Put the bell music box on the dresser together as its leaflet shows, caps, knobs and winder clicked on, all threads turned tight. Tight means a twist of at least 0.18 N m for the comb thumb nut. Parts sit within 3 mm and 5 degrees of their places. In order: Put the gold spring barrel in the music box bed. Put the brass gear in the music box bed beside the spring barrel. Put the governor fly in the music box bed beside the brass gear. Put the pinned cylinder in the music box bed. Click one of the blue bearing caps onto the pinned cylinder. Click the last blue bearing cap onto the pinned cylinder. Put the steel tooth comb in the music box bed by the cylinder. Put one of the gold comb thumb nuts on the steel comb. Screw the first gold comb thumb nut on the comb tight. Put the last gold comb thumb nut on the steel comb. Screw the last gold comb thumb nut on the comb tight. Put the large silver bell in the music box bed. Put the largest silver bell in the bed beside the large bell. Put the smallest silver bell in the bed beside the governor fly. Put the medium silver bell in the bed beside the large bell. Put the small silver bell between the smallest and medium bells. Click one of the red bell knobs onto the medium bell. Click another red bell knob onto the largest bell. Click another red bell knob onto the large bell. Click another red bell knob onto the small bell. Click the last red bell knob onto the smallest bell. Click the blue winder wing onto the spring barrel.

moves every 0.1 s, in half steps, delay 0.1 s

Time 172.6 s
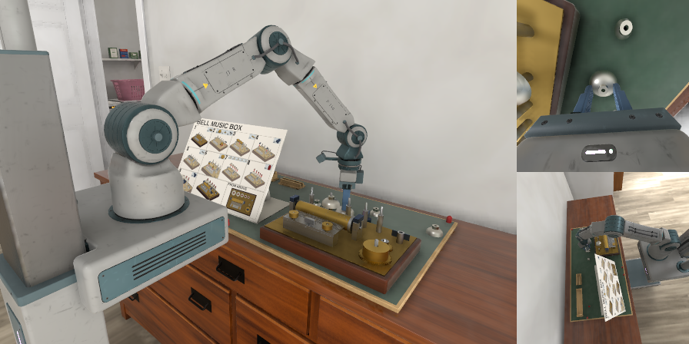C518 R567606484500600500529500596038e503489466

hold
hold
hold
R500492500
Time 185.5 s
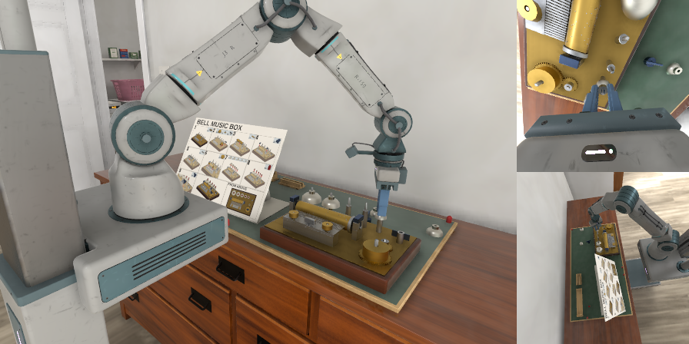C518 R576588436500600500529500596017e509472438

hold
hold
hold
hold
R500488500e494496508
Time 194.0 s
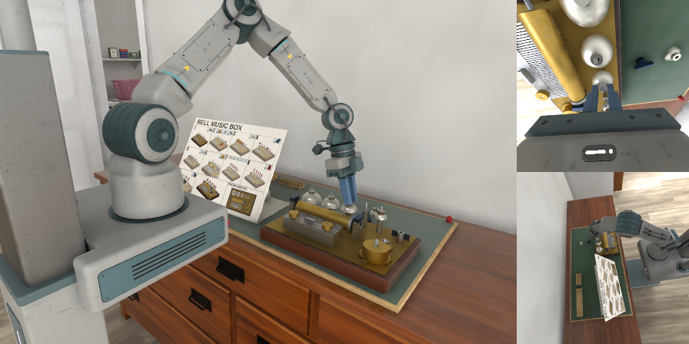C518 R560587450519596480573500569017e486470467

hold
hold
hold
R500496500
R500484500
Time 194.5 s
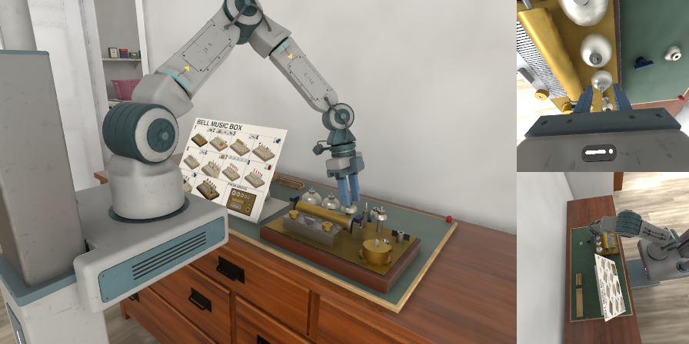C518 R561587450518596480573500569038e486470467

R500468500
R501454504500498500500
R508448509501494501500
R519458521503486503500
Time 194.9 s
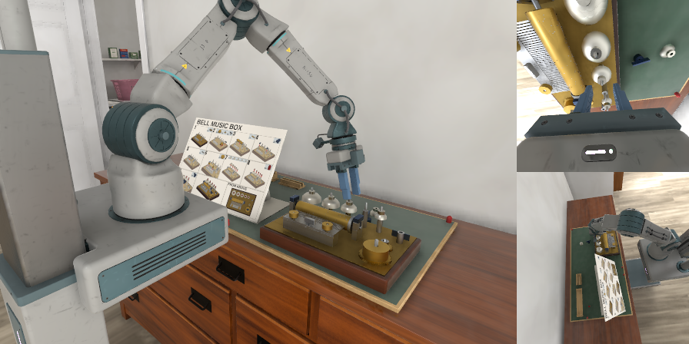C518 R561581450519596480572500569038e483467465

R528478531505478506500
R535504539507474507500
R540524542507472507500
R542536546505470509500
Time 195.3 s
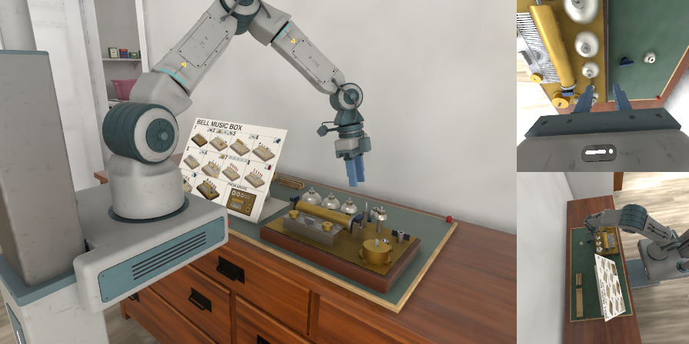C518 R566576456517597486562500579038e486465462

R544540549505468509500
R544540549507466510500
R544540549507466510500
R544540549505466512500
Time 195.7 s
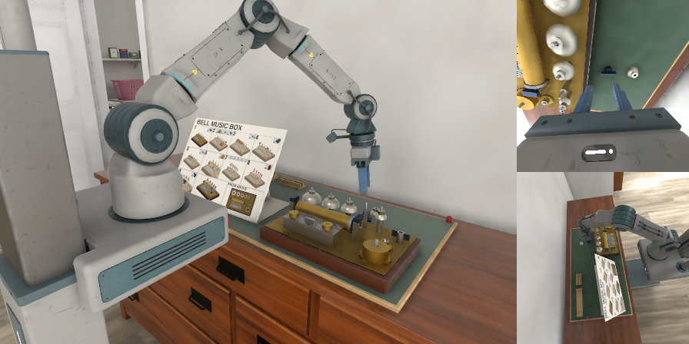C518 R576584466512599494541501591038e497474460

R546540550504466510500
R544538549504466510500
R540538547504468510500
R534538537502476509500
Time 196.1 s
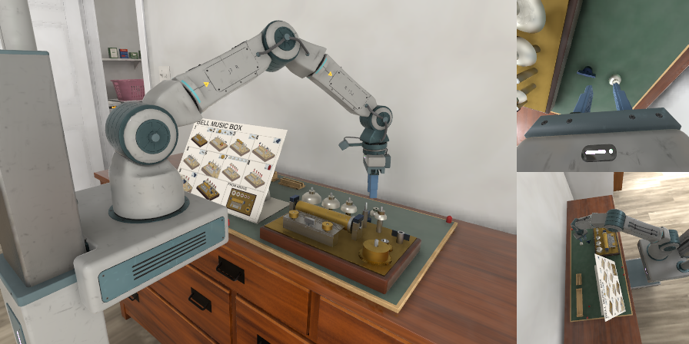C518 R586593477505600499517500599038e509489459

R523536525500482506500
R512528513
R504520504
hold
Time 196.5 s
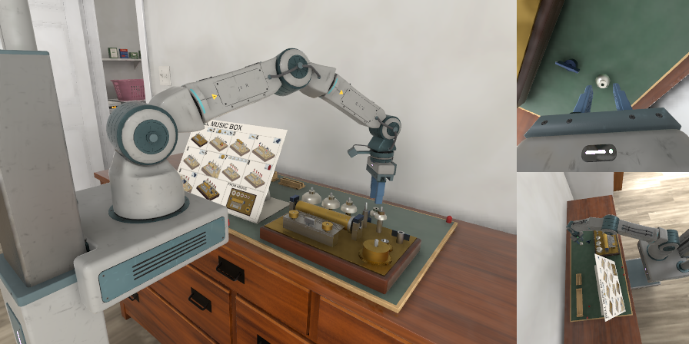C518 R591601483500600499503501600038e516503459

R500502500
hold
hold
R503514497
R506528495
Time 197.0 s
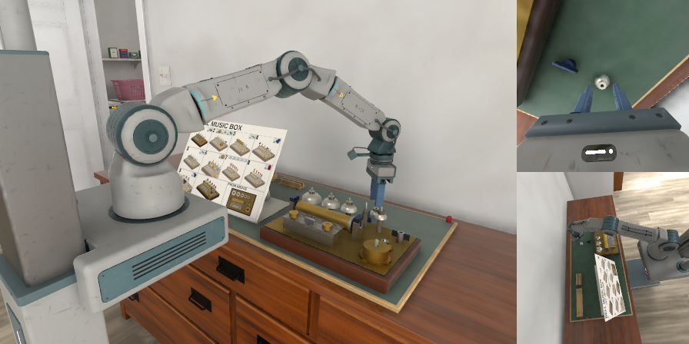C518 R591602483500600500503500600038e516503459

R504532496
R503524500
R500514500
hold
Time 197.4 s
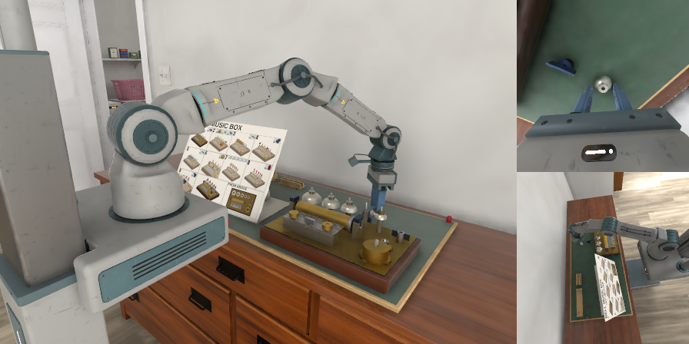C518 R592608482500600500503500600038e517508458

R500500500
hold
R500500500500500500462
R500500500
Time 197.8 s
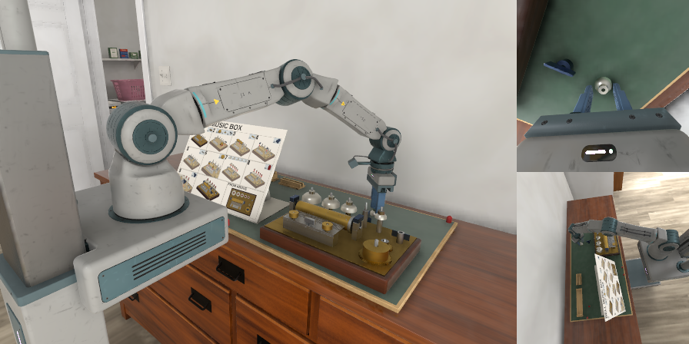C518 R592608482500600500503500600037e517508458

hold
hold
R500496500
R500482500
R499464499
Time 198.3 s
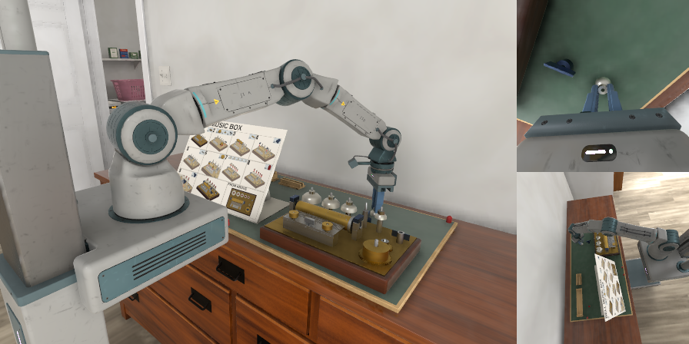C518 R592608482500600500503500600016e517508458

R495454494
R490450482
R478448461
R465446440
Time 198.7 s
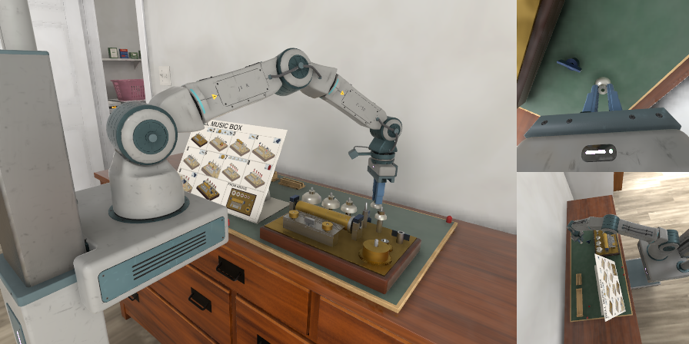C518 R591599481500600500503500600016e515500458

R457442429
R454440423
R456438421
R456438421e461424466
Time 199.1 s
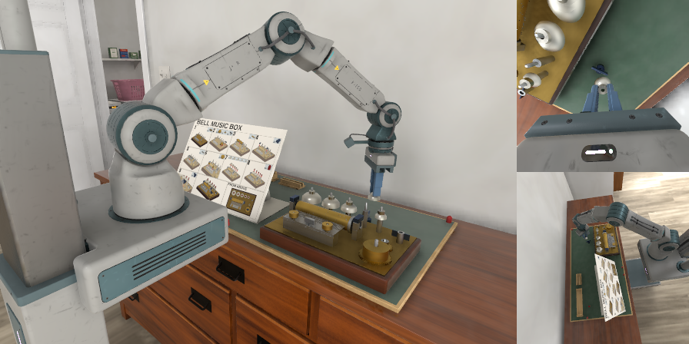C518 R582587466501600500503500600016e509481451

R457442426e461432466
R459450434e463442466
R467472443e474460472
R474498453e487478480
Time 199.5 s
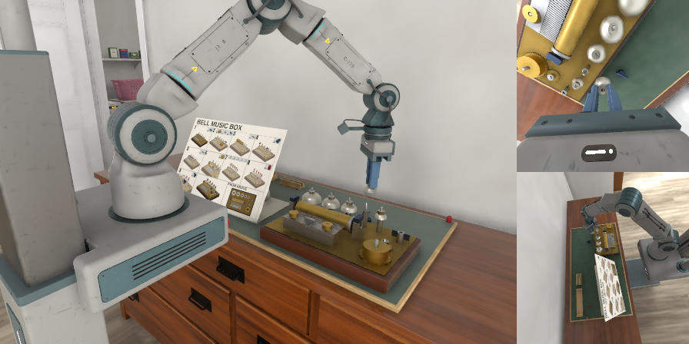C518 R573575451501600500503500600016e500465444

R483526467e503498489
R490542480e514510498
R495538491e515514502
R499524499
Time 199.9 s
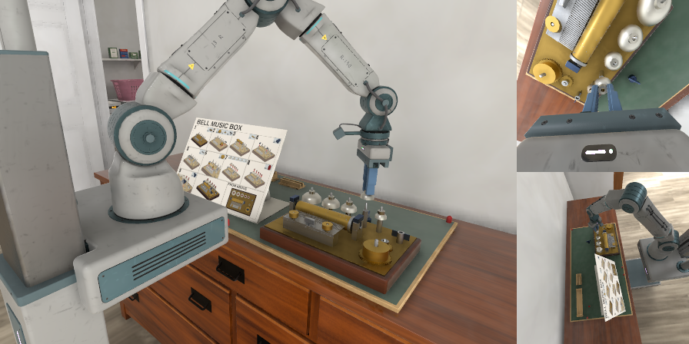C518 R569578443500600500503500600016e500464441

R500512500
hold
hold
hold
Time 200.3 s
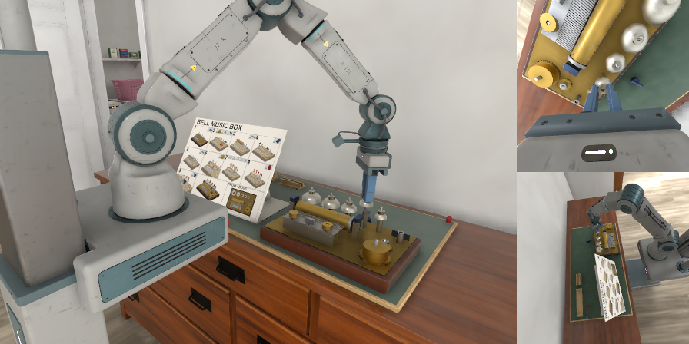C518 R569582443500600500503500600016e502465441

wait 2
R500502500
R500506500
R501510499
R501510499
R500510500
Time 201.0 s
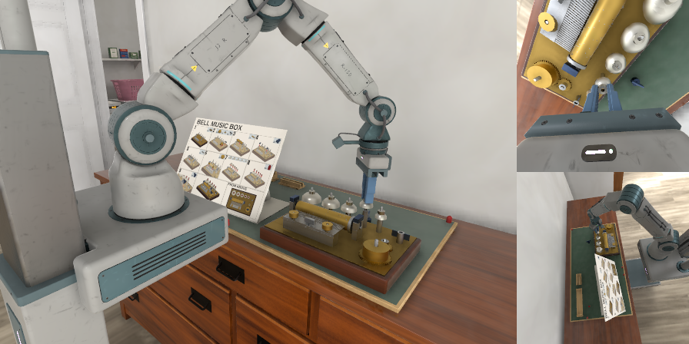C518 R569583443500600500503500600016e502466441

R500510500
R500512500
R500512500
R500512500
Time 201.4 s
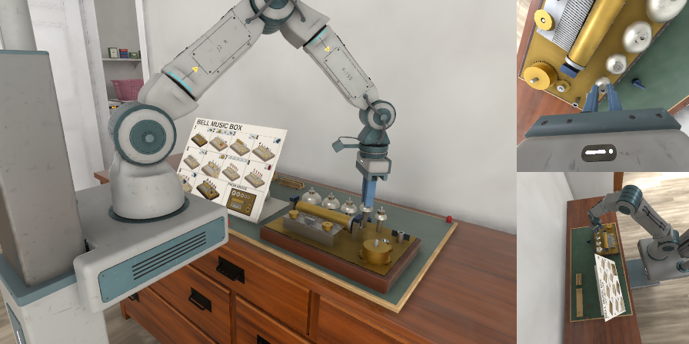C518 R569586443500600500503500600016e503467441

R500512500
R500510500
R500510500
hold
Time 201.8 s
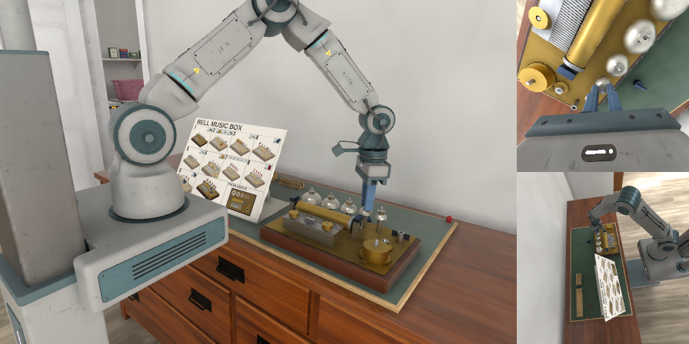C518 R569588443500600500503500600016e504468442

R500500500
hold
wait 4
R500500500500500500520
hold
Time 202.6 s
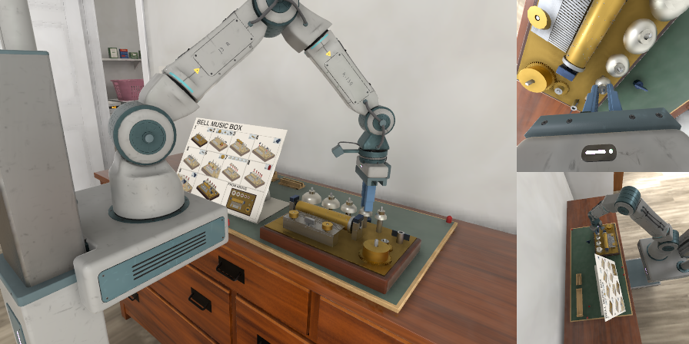C518 R569588443500600500503500600016e505469442

hold
hold
R500498500
R499484501
R499466501
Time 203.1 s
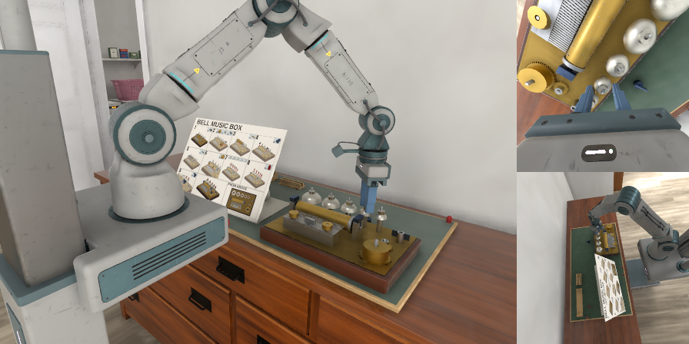C518 R569588443500600500503500600036e505469442

R493450501
R486444502501498501500
R466456507500494506500
R444478513500490508500
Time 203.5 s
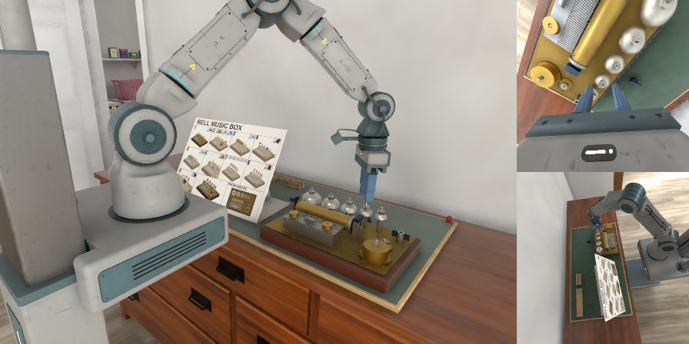C518 R567579443500600500502500600036e500463440

R420500519498488510500
R404512522499486511500
R394516526499484514500
R393516524499484514500
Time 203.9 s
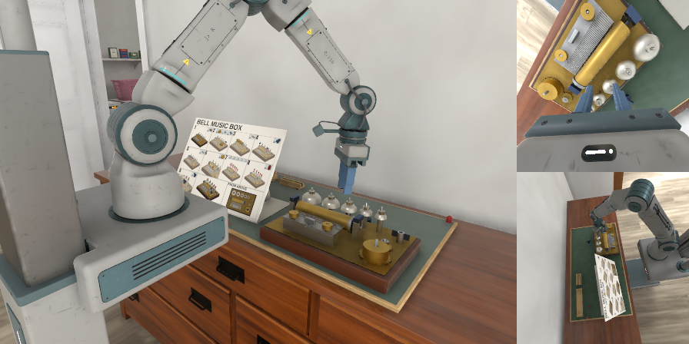C518 R551577447493600499494500600036e492457441

R393518524499482514500
R391518523496482514500
R393518524496484514500
R393518524496484514500
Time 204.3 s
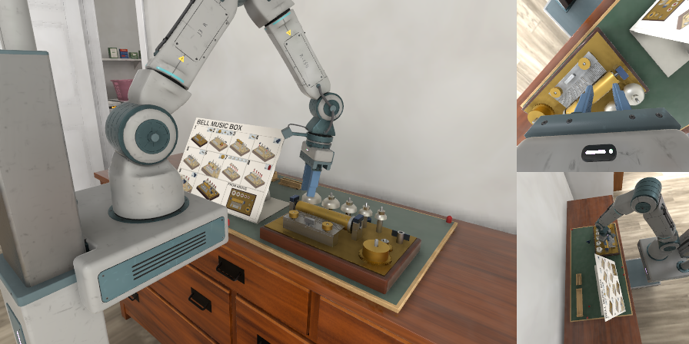C518 R528581452483599496481500598036e485453442

R394516523496484514500
R394516523496484514500
R393518524496484514500
R393518524496484514500
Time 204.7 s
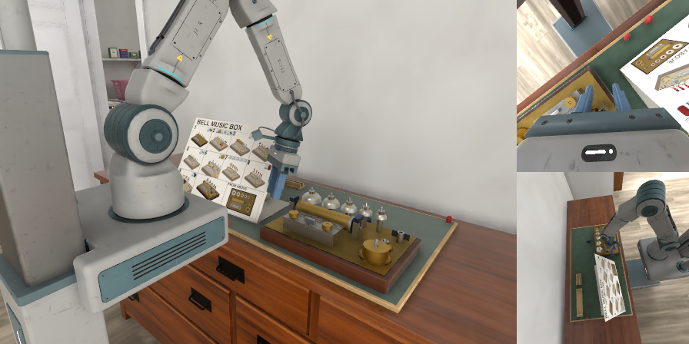C518 R505585457474596491469500595036e479451446

R395520525495484513500
R400524523495484513500
R414526518495486510500
R433528515497490508500
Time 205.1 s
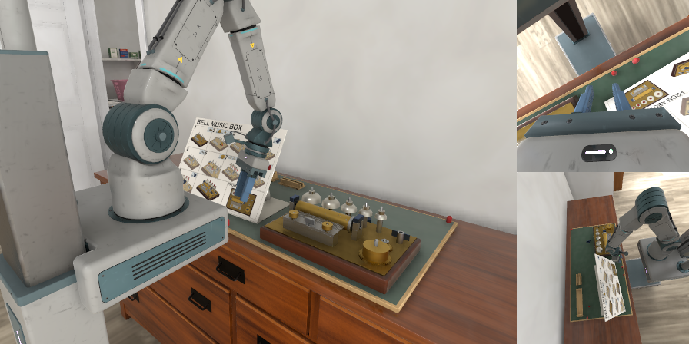C518 R482589463467593484457500590036e475453452

R461538508497494506500
R486546502
R500540500
R503526500
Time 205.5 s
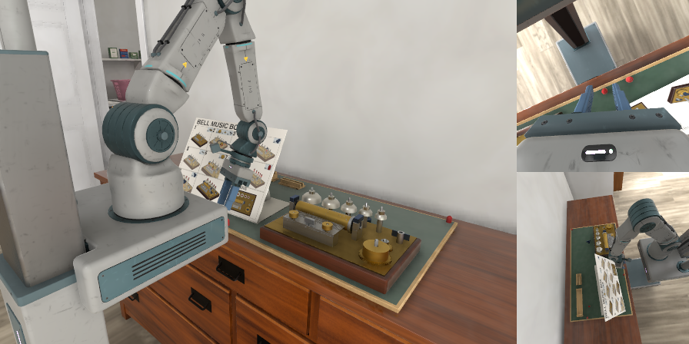C518 R472597465464591480453501588036e476458460

hold
hold
R500500500
hold
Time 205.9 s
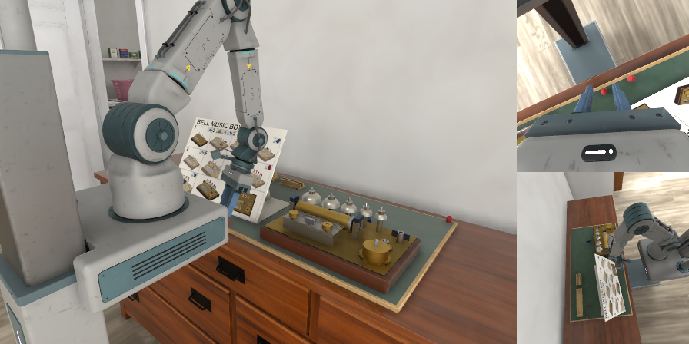C518 R472601465464591480453500588036e479461462

R500502500
R503510503
R504520504
R504530504
R503536503
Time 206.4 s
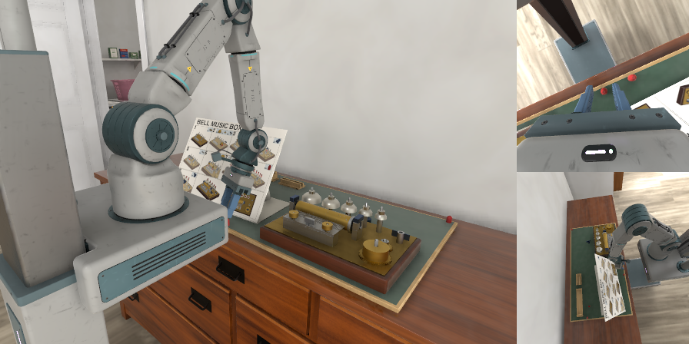C518 R473603465464591480453500588036e480463464

R503530503
R501522501
R500512500
hold
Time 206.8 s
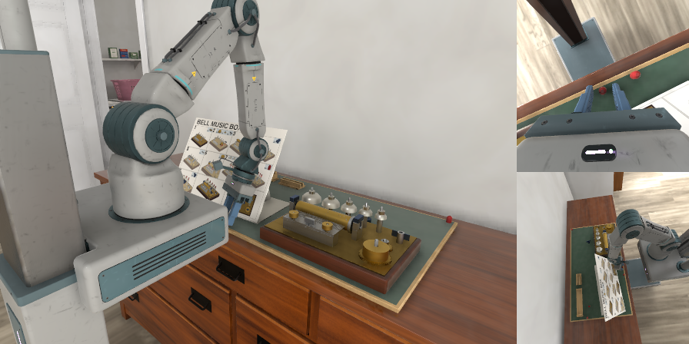C518 R473609466464591480453500588036e484469467

hold
hold
R500498500500500500464
hold
hold
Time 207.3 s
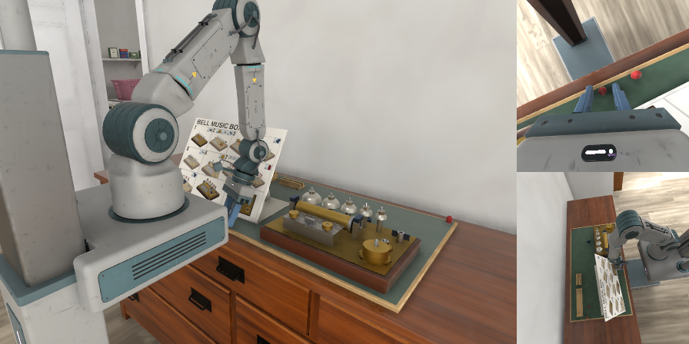C518 R473610466464591480453500588027e484469467

hold
R500492500
R500476500
R499454499
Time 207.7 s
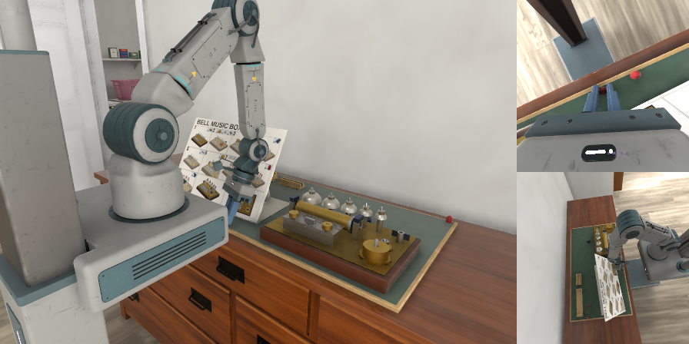C518 R473608466464591480453500588014e484468467

R499430499
R500418500
R501420499
R513432496
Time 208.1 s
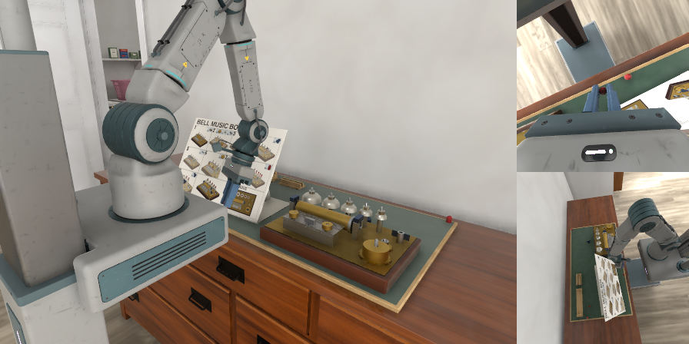C518 R473593466465591481453500588014e476457459

R537446493501502501500
R561454490501506501500
R581458486500508500500
R593464483500508500500
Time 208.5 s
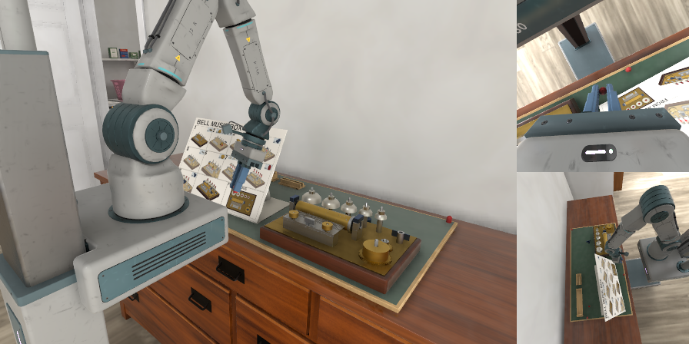C518 R483582464464591482455500589014e472450450

R599476484500508500500e529508493
R603486482500508500500
R603490482499508499500
R604492481499510499500
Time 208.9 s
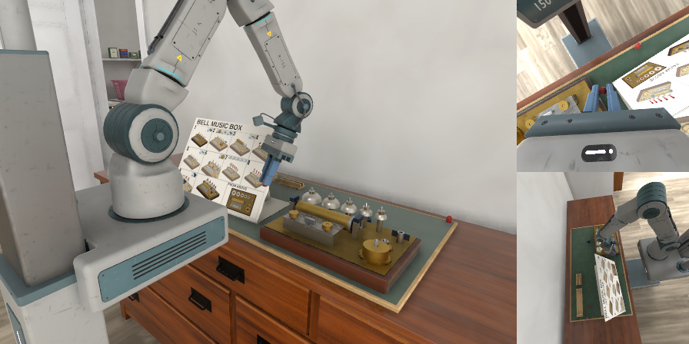C518 R504577460462591484461500592014e478451447

R604492481500510500500
R606492480500508500500
R606492480500508500500
R604494481500510500500
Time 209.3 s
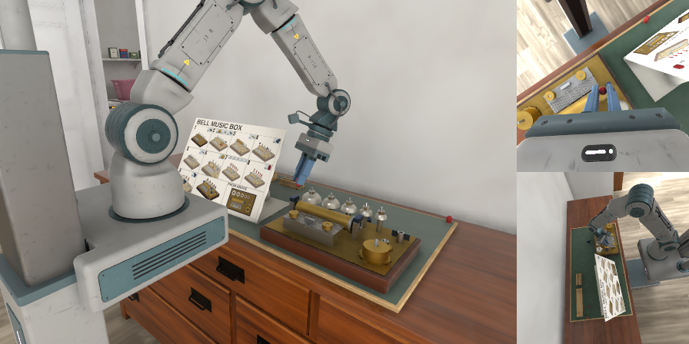C518 R527575456461591487467500595014e489457447

R606494483501510499500
R600494482500508497500
R589498485499508499500
R570510488500506500500
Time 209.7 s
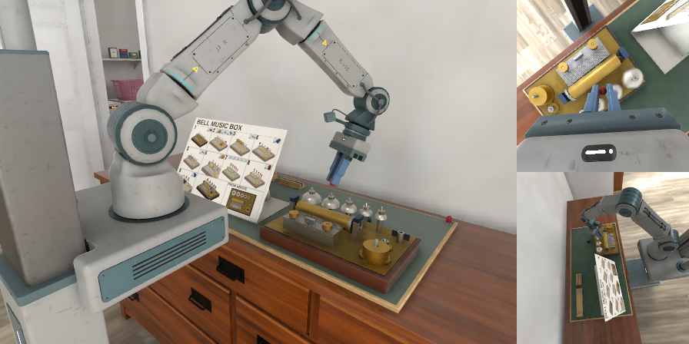C518 R549573452461591489474500597014e501466445

R549530491500504500500
R529536496
R510528499
R501516501
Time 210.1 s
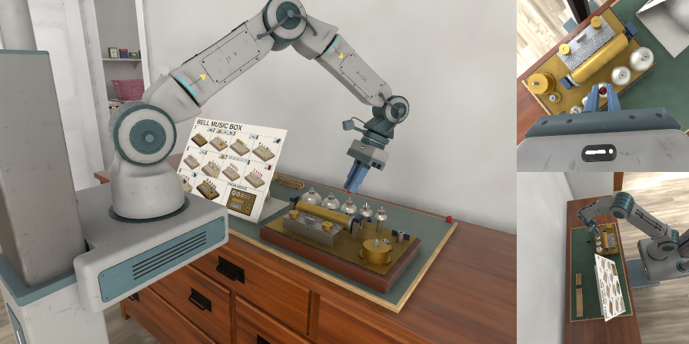C518 R559579450460591490477500597014e509476445

R499508501
hold
hold
hold
hold
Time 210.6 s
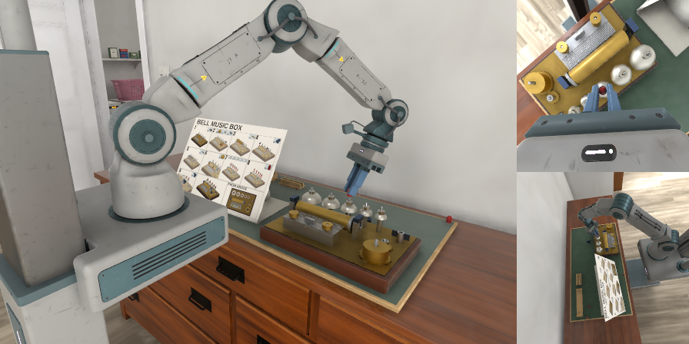C518 R559581451460591490477500597014e510477445

hold
R500504500
R501506499
R503510500
R500510500
R500512500
